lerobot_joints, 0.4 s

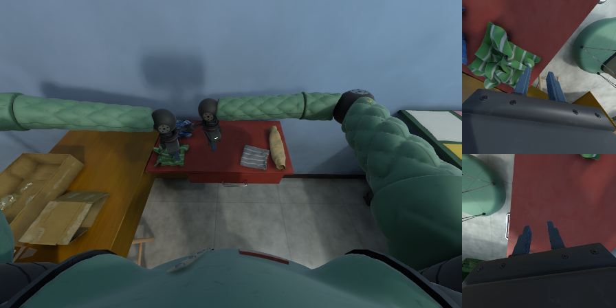R joints 78 22 -94 109 77 -83 -29, 635 94 861, -1 5 -100, 89 45 1, 33. L joints 95 57 -116 128 75 -72 4, 581 253 858, 2 3 -100, -94 -35 -3, 32. Torso joints 682. Base. Head 0 52. Camera 139 3 1434, 61 0 -79, 0 -100 0
{"right_j1.pos": 78.0, "right_j2.pos": 22.3, "right_j3.pos": -94.1, "right_j4.pos": 109.1, "right_j5.pos": 77.1, "right_j6.pos": -82.7, "right_j7.pos": -29.1, "right_grip.pos": 30, "left_j1.pos": 94.8, "left_j2.pos": 57.4, "left_j3.pos": -116.3, "left_j4.pos": 128.4, "left_j5.pos": 75.2, "left_j6.pos": -72.4, "left_j7.pos": 3.9, "left_grip.pos": 29, "t1.pos": 682.3, "forward.pos": 0.0, "left.pos": 0.0, "turn_left.pos": 0.0, "pan.pos": -0.1, "tilt.pos": 51.6}

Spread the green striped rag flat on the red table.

{"right_j1.pos": 75.9, "right_j2.pos": 13.1, "right_j3.pos": -94.1, "right_j4.pos": 104.4, "right_j5.pos": 74.5, "right_j6.pos": -85.0, "right_j7.pos": -10.5, "right_grip.pos": 32, "left_j1.pos": 95.2, "left_j2.pos": 64.9, "left_j3.pos": -118.5, "left_j4.pos": 126.2, "left_j5.pos": 75.6, "left_j6.pos": -70.0, "left_j7.pos": -16.7, "left_grip.pos": 32, "t1.pos": 686.7, "forward.pos": 0.0, "left.pos": 0.0, "turn_left.pos": 0.0, "pan.pos": 0.1, "tilt.pos": 51.5}
